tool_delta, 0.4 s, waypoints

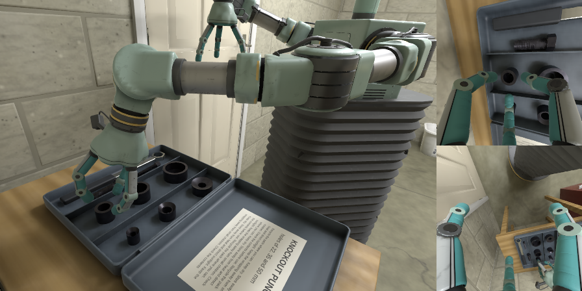R 11 87 804, 0 100 0, 14 0 -99, 142, tips 0 -82 147, 71 41 147, -71 41 147. L -192 300 360, -31 95 -11, 14 16 98, 47, tips 0 31 147, 28 -16 147, -27 -16 147. Camera 1116, 2 45 89, 100 -5 0

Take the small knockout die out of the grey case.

R500500500500500500500 L500501531500500500501t500500500i500501500m500500500
